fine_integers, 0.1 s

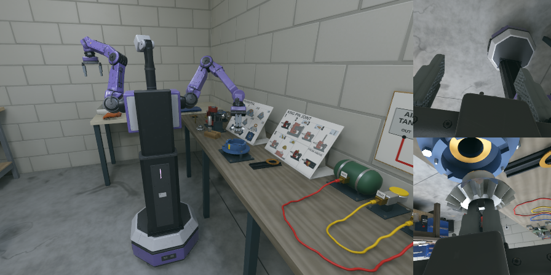R -205 -494 189, -56 21 -80, -33 -94 -2, 8. L 415 394 484, 0 0 -100, 0 -100 0, 94. Base. Camera -1334 30 556, 91 -26 -34, -27 -96 -1
-20497,-49365,18887,-28293,4788,9390,807,41550,39428,48438,-31415,3,8,9400,0,0,0

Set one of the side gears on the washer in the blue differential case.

-22536,-49564,16971,-28765,3627,9603,2000,41593,39530,48386,-31414,1,3,9400,21,0,-1
